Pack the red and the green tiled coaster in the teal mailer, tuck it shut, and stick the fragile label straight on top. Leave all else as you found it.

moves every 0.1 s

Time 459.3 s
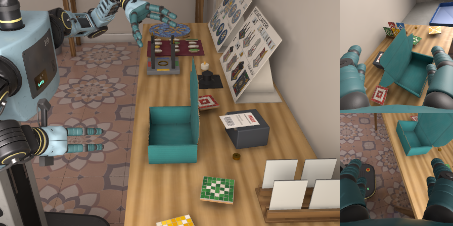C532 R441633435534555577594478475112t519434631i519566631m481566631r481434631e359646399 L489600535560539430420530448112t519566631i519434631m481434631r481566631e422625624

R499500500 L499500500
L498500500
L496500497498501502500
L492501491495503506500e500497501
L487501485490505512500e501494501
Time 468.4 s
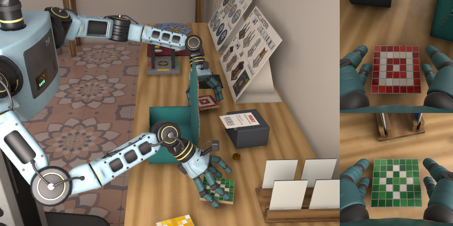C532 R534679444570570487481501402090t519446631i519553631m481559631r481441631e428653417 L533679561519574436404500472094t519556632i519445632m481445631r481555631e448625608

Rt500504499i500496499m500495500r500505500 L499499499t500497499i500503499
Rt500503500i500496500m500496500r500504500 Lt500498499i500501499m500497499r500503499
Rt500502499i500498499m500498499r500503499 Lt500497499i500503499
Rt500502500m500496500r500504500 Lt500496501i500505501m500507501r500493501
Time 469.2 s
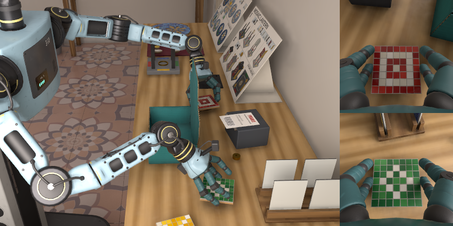C532 R534679444570570487481500402070t519456632i519542632m481551631r481449631e428653417 L533679561519574436404500472074t519546632i519456632m481449631r481552631e448625608

Rt500510500i500484500m500481501r500520501 Lt500502500m500503500r500496500
Rt500493500i500510500m500498500r500502500 Lm500504499
Rm500498499r500503499 Lr500495499
Rt500490499i500516499m500497499 Lm500505500
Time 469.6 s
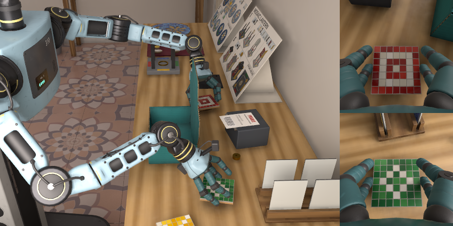C532 R534679444570570487481500402074t519453632i519543632m481552631r481449631e428653417 L533679561519574436404500472080t519548632i519452631m481449630r481551631e448625608

Li500499500m500506501r500494500
Rm500495500r500505500
Rm500494501 Lm500507501r500493501
R498493499r500506501 L498493500
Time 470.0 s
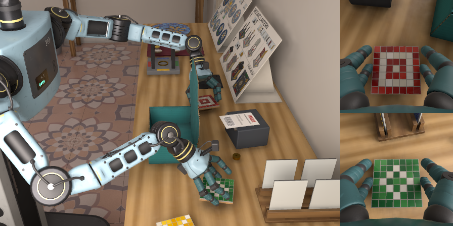C532 R534679444570570487481500402081t519451631i519548631m481551630r481449630e428653417 L533679561519574436404500472080t519548632i519452631m481449631r481551630e448625608

R498483499m500493501 L498483500m500508501r500492501
R490473497500498500500r500507501 L491476505501496499500
R476467494500496500500m500492501 L480475513501491499500m500509501r500491501
R460466491500493500500r500508501e479496469 L468479512500485500500m500510501
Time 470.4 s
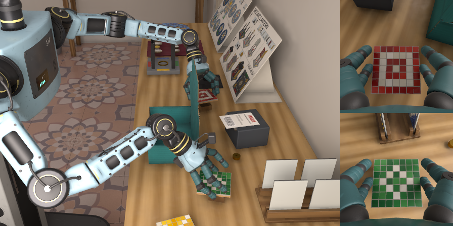C532 R530671443570570489483501401081t519451631i519548631m481551631r481449630e427652415 L530673564523575438406501466081t519548632i519452631m481449631r481551630e444622613

R447466488500490500500m500491501r500509501e469494460 L459483501500481500500
R439468486500488501500e462490456 L459488489499481500500m500511501r500490502
R437469484500488501500m500490501r500510501 L467492483499485500500
R437470484500488501500 L478496484499490500500r500489502
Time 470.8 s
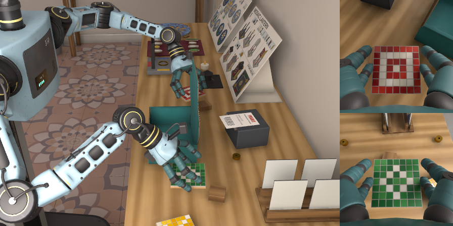C532 R511660438571570498496501400081t519451631i519548631m481551631r481449631e415650401 L519669562536575444415501447081t519548632i519452631m481449631r481551631e431616623

R438471485500488501500m500489501 Lm500511501r500488501
R449476489499490501500r500511501 L495499495m500512501
R468485494499493501500 L497499498
R485493498m500488500r500512501 Lm500513500r500487500
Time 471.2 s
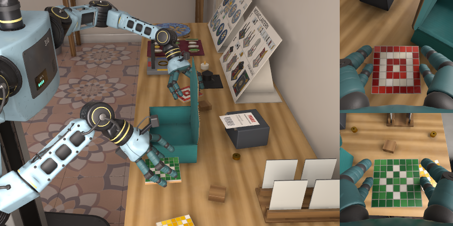C532 R496653435571570505506500400081t519451631i519548631m481551631r481449631e401643390 L517669560537574444416501445081t519548632i519452631m481449631r481551631e429615624

hold
Rm500487500r500513501 Lr500486500
Rm500487501 L499499500m500514501
hold
Rm500486501r500514501 Lm500515501r500486500
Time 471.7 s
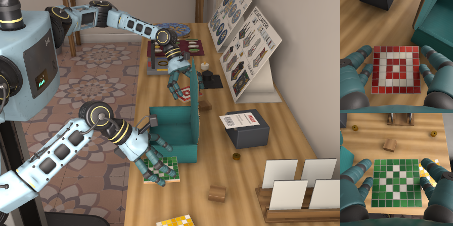C532 R495653435571571505507500400081t519451631i519548631m481551631r481449631e400643389 L517669560537574444416500445081t519548632i519452631m481449631r481550631e429615624

Lr500485500
R498499500r500515501 L499499501m500516501
Rm500485501
Rr500516501 Lm500517501r500484501
Rm500484501
Rr500517501 Lm500518501
hold
Rm500483501 Lr500482501
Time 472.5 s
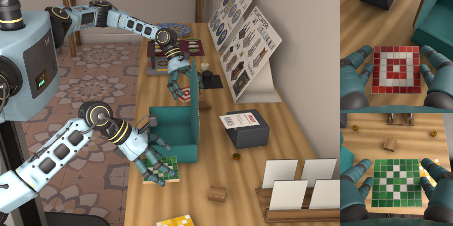C532 R495653435571571505507500400081t519451631i519548631m481551631r481450631e400642389 L517669560537574444416500445081t519548632i519452631m481450631r481551631e429615624

Rr500517501 Lm500518500r500482500 B499500502
Rm500482501r500518501 Lr500481500 B498500504
Lm500519500 B497500507
Rm500481501 Lr500481500 B496500510
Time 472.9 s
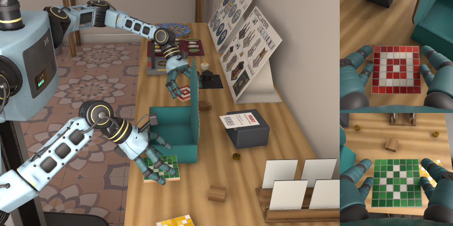C532 R495653437571571506509500400081t519451631i519548631m481551631r481450631e401642389 L515669563538574445417500444081t519548632i519452631m481450631r481551631e426615625

Rr500519501 Lr500480500 B494500513
B493500514
Rm500480500 Lm500520500 B493500515
Rr500520500 Lr500479500 B493500516
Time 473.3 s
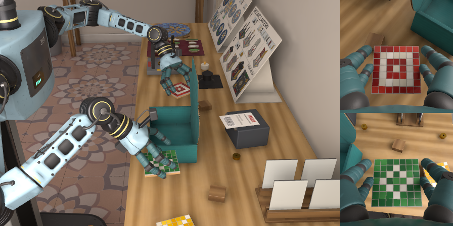C532 R495653443570571509513500401081t519451631i519548631m481550631r481450631e403642391 L509669569540574446420501440081t519548632i519452631m481450631r481551631e419615627

B493500516
Rm500479500 Lm500521500r500478500 B493501516
Rr500521500 B494501515
B494500513
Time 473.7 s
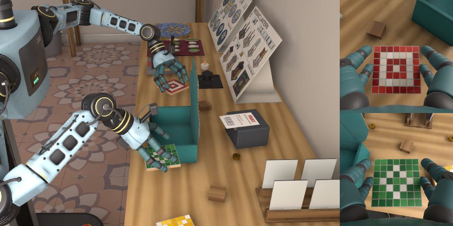C532 R495653449570571512518500402081t519451631i519548631m481550631r481450631e405643393 L504669576543574448423500437081t519548632i519452631m481450631r481551631e410615630

Rm500478500r500521499 Lr500477500 B495500510
Lm500522500 B497500508
Rr500522499 B498500505
Rm500477500 Lr500476500
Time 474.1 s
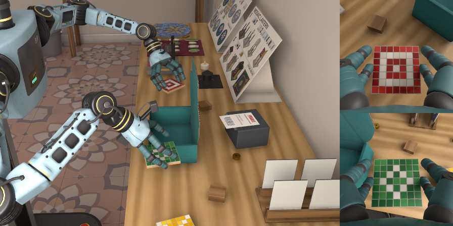C532 R495653452569571514520500402081t519451631i519548631m481550631r481450631e407643394 L501669578544574449424500435081t519548632i519452631m481450631r481550631e405615631

Lm500523499r500476499
Rr500523499
Rm500476499 Lr500475499
hold
Rm500475499 Lm500524500r500475499
Rr500524499
Rm500475499 Lm500525499r500474499
hold
Rr500525499
Rm500474499 Lm500526499
Lr500473499
Rr500526499
L498498497500499500500m500527499
Rm500473498 L493492485500494500500
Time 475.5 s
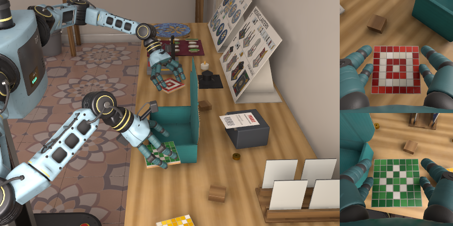C532 R495653452569571514520500402081t519451631i519548631m481550631r481450631e406642394 L501669578544574449424500435081t519548632i519452631m481450631r481550631e405615631

L488484470500488500500r500472499
Rr500527498 L484477454500482500500m500528499
Rm500473498 L484475444500479500500
Rm500472498r500528498 L489479437500476500500r500472498
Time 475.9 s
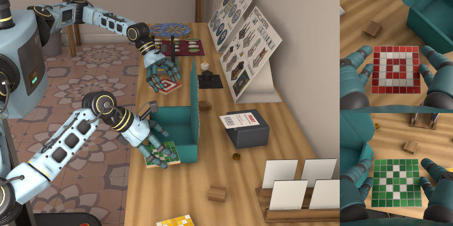C532 R495653452569571514519500402081t519451631i519548631m481550631r481450631e406643394 L497663566551575458436500423081t519548631i519452631m481450631r481550631e405613631

L497485433500475499500m500529498r500471498
L505491431499474499500
Rr500529498 L510494429499474498500e566530454
Rm500471498 L512496428499474498500m500530498e568530441
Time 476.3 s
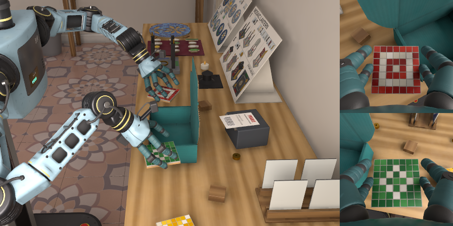C532 R495653452569571514519500402081t519451631i519548631m481550631r481450631e407643394 L497660544560575474460500408081t519548631i519452631m481450631r481550631e421622622

L512497428499474498500r500470498e566525429
Rr500530498 L512498427500475499500e559523419
L511499429500476499500m500531498e547525411
Rm500470498 L508500440500480499500e531526418
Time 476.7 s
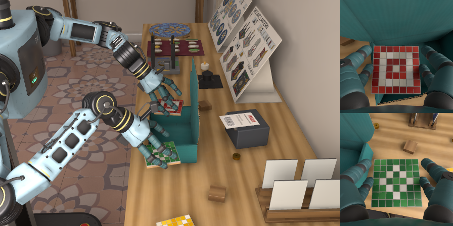C532 R495653451569571514519500402081t519451631i519548631m481550631r481450631e406642394 L502660521566574492488500401081t519548631i519452631m481450631r481550631e441630597

L504500455500484500500r500469498e516523434
Rr500531498 L501500474500490500500e507515458
L499501488m500532498
Rm500469498
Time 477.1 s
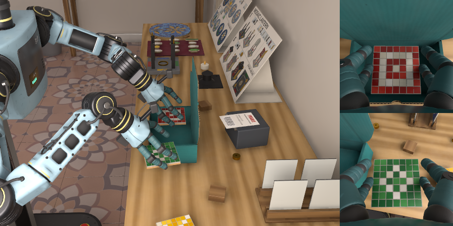C532 R495653451569571514519500402081t519451631i519548631m481550631r481450631e406643394 L503660509567574502502500400081t519548631i519452631m481450631r481550631e445636580

Rr500532498 L499500500
Lm500533498r500468498
Lm500533497
Rm500468497r500533498
Lr500467497
L500500502m500534497
hold
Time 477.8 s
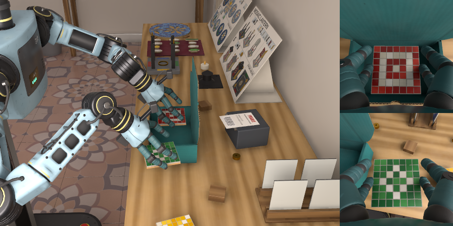C532 R495653451569571514520500402081t519451631i519548631m481550631r481450631e406643394 L503660509567574502502500400081t519548631i519452631m481450631r481550631e445636579

Rm500467497r500534497
hold
Lm500535497r500466497
hold
Rr500535497 Lm500535496
Rm500466497 L500506501m500536496e496507499
L502517501r500465497e490518496
